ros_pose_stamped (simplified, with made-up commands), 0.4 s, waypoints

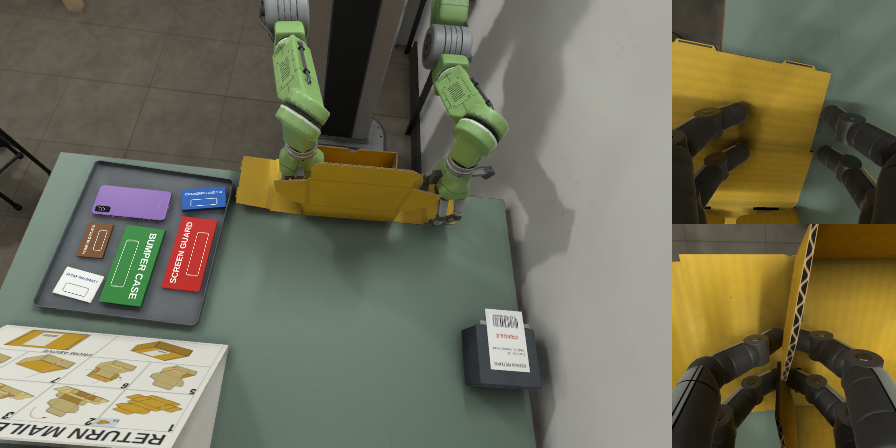R 529 -96 21, 0 0 -100, -5 100 0, 0, tips 19 -6 146, 18 8 146, -18 7 146, -18 -8 146. L 548 226 22, 13 1 -99, 97 20 13, 55, tips 18 36 147, 18 -36 146, -18 -36 147, -18 36 147. Base. Camera 976 -60 808, -41 6 -91, -7 99 10
right_pose: {position: {x: 0.5292, y: -0.0964, z: 0.0207}, orientation: {x: -0.023, y: 1.000, z: 0.002, w: 0.001}}
right_gripper: {position: 0.0000}
right_thumb: {thumb_x: 0.0186, thumb_y: -0.0057, thumb_z: 0.1463}
right_index: {index_x: 0.0184, index_y: 0.0082, index_z: 0.1463}
right_middle: {middle_x: -0.0184, middle_y: 0.0066, middle_z: 0.1459}
right_ring: {ring_x: -0.0184, ring_y: -0.0075, ring_z: 0.1463}
left_pose: {position: {x: 0.5476, y: 0.2257, z: 0.0221}, orientation: {x: 0.630, y: 0.774, z: 0.044, w: 0.049}}
left_gripper: {position: 0.0554}
left_thumb: {thumb_x: 0.0182, thumb_y: 0.0358, thumb_z: 0.1467}
left_index: {index_x: 0.0184, index_y: -0.0356, index_z: 0.1461}
left_middle: {middle_x: -0.0184, middle_y: -0.0363, middle_z: 0.1466}
left_ring: {ring_x: -0.0184, ring_y: 0.0358, ring_z: 0.1468}
base: {forward: 0.0000, left: 0.0000, turn_left: 0.000}

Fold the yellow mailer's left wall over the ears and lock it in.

right_pose: {position: {x: 0.5280, y: -0.0708, z: 0.0185}, orientation: {x: -0.023, y: 1.000, z: 0.002, w: -0.001}}
right_thumb: {thumb_x: 0.0186, thumb_y: 0.0044, thumb_z: 0.1417}
right_index: {index_x: 0.0184, index_y: -0.0077, index_z: 0.1392}
right_middle: {middle_x: -0.0184, middle_y: -0.0069, middle_z: 0.1396}
right_ring: {ring_x: -0.0184, ring_y: 0.0067, ring_z: 0.1398}
left_pose: {position: {x: 0.5471, y: 0.2254, z: 0.0143}, orientation: {x: 0.629, y: 0.774, z: 0.045, w: 0.055}}
left_gripper: {position: 0.0572}
left_thumb: {thumb_x: 0.0182, thumb_y: 0.0357, thumb_z: 0.1467}
left_index: {index_x: 0.0184, index_y: -0.0367, index_z: 0.1478}
left_middle: {middle_x: -0.0184, middle_y: -0.0355, middle_z: 0.1467}
left_ring: {ring_x: -0.0184, ring_y: 0.0361, ring_z: 0.1468}
base: {forward: 0.0000, left: 0.0001, turn_left: 0.000}
